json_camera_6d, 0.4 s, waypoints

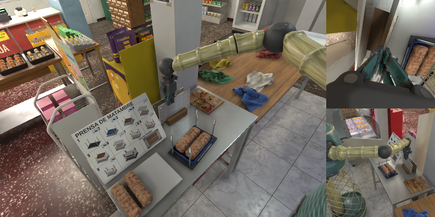R 39 -44 1048, 8 73 68, 62 50 -61, 5. Base. Camera 1722, -8 -72 -69
{"arm": {"position": [0.039, -0.044, 1.048], "rotation": [0.782, -0.468, 0.412, 0.618, 0.498, -0.608], "gripper": 0.005}, "base": [0.000, 0.000, 0.000]}

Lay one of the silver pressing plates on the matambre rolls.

{"arm": {"position": [0.033, -0.107, 0.982], "rotation": [0.782, -0.471, 0.408, 0.618, 0.499, -0.607], "gripper": 0.000}, "base": [0.000, 0.000, 0.000]}
